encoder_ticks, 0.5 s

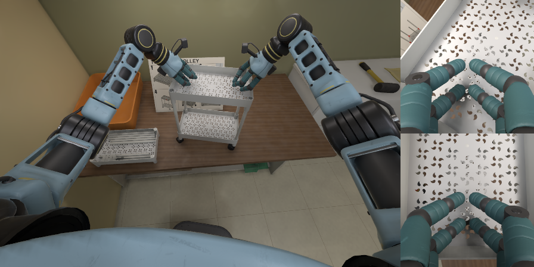R joints 75 11 -48 43 79 -90 24, 626 -69 356, 1 51 -86, 100 0 1, 4, tips 19 -10 131, 19 10 131, -19 10 131, -19 -10 131. L joints 53 22 -28 74 64 -83 54, 632 121 358, 32 -56 -77, -87 -49 -1, 4, tips 19 10 131, 19 -10 131, -19 -10 131, -19 9 131. Torso joints 800. Base. Head 8 56. Camera 118 9 749, 56 8 -83, 14 -99 0
2899,2176,1499,2535,2942,1021,2325,4,19,-10,131,19,10,131,-19,10,131,-19,-10,131,2655,2303,1727,2895,2780,1101,2660,4,19,10,131,19,-10,131,-19,-10,131,-19,9,131,800,0,0,2048,2139,2685

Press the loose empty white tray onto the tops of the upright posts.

2899,2162,1497,2500,2940,1029,2308,4,19,-10,131,19,10,131,-19,10,131,-19,-12,132,2647,2297,1723,2874,2777,1115,2646,4,19,10,132,19,-10,131,-19,-11,131,-19,14,133,799,0,0,2048,2138,2685
